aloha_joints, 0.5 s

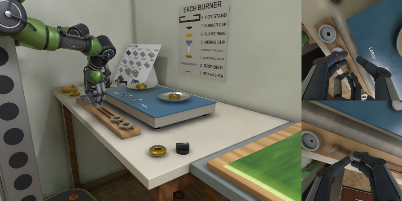R joints -4 -36 114 39 -89 75, 200 -143 871, -1 0 -100, 25 -97 0, 1, tips 0 -10 144, 12 12 147, -12 4 145. L joints -59 -17 113 -14 -59 -158, 277 -57 933, 1 0 -100, 76 -64 1, 20, tips 0 19 145, 12 -18 146, -12 -18 146. Torso joints 782. Base. Camera -264 -991 1131, 65 71 -27, 73 -69 -3
[-1.028, -0.294, 1.978, -0.251, -1.022, -2.759, 0.16, 0.000, 0.019, 0.145, 0.012, -0.018, 0.146, -0.012, -0.018, 0.146, -0.062, -0.624, 1.998, 0.686, -1.548, 1.302, 0.01, 0.000, -0.010, 0.144, 0.012, 0.012, 0.147, -0.012, 0.004, 0.145, 0.782, 0.000, 0.000, 0.000]

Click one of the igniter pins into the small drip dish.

[-1.027, -0.294, 1.978, -0.251, -1.022, -2.759, 0.16, 0.000, 0.019, 0.145, 0.012, -0.018, 0.146, -0.012, -0.018, 0.146, -0.051, -0.667, 2.332, 0.702, -1.779, 1.480, 0.00, 0.000, -0.006, 0.143, 0.012, 0.004, 0.144, -0.012, 0.003, 0.145, 0.782, 0.000, 0.000, 0.000]
